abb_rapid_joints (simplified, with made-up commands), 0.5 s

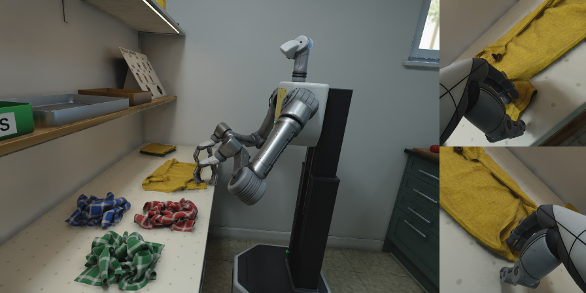R joints 9 38 -38 128 10 -76 42, 510 -203 824, 3 1 -100, 98 21 3, 37, tips 14 24 134, 25 77 135, 7 77 135, -11 78 131. L joints 30 39 -75 131 -2 -92 82, 456 83 826, 4 0 -100, -99 10 -4, 37, tips 14 -24 134, 25 -78 135, 7 -78 135, -11 -78 132. Torso joints 752. Base. Camera 329 1206 1313, 6 -96 -26, -99 -8 7
T_ROB_R: MoveAbsJ [8.6,38.2,-38.0,127.9,10.3,-76.1,42.1], v10, fine, tool0;
T_ROB_R: g_MoveTo 37.5;
T_ROB_R: Set_thumb [14.2,23.7,134.1];
T_ROB_R: Set_index [24.8,77.5,135.3];
T_ROB_R: Set_middle [6.6,77.3,135.0];
T_ROB_R: Set_ring [-11.1,78.4,131.3];
T_ROB_L: MoveAbsJ [29.9,38.5,-75.2,131.0,-1.7,-91.5,81.7], v10, fine, tool0;
T_ROB_L: g_MoveTo 37.2;
T_ROB_L: Set_thumb [14.3,-24.4,133.7];
T_ROB_L: Set_index [24.6,-77.9,135.2];
T_ROB_L: Set_middle [6.7,-77.7,135.1];
T_ROB_L: Set_ring [-11.4,-77.9,131.6];
Set_torso [751.8];
Set_base [0.0,0.0,0.0];

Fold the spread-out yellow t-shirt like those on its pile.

T_ROB_R: MoveAbsJ [8.1,37.7,-38.3,126.3,9.5,-74.3,41.8], v20, fine, tool0;
T_ROB_R: g_MoveTo 37.6;
T_ROB_R: Set_thumb [14.3,23.9,134.3];
T_ROB_R: Set_index [24.8,77.6,135.0];
T_ROB_R: Set_middle [6.6,77.2,135.0];
T_ROB_R: Set_ring [-11.2,78.9,131.3];
T_ROB_L: MoveAbsJ [29.2,38.4,-75.6,129.3,-2.6,-89.7,81.8], v30, fine, tool0;
T_ROB_L: g_MoveTo 37.0;
T_ROB_L: Set_thumb [13.8,-24.2,133.7];
T_ROB_L: Set_index [24.6,-77.5,135.1];
T_ROB_L: Set_middle [6.7,-78.0,135.2];
T_ROB_L: Set_ring [-11.5,-78.4,131.6];
Set_base [0.1,0.0,0.0];
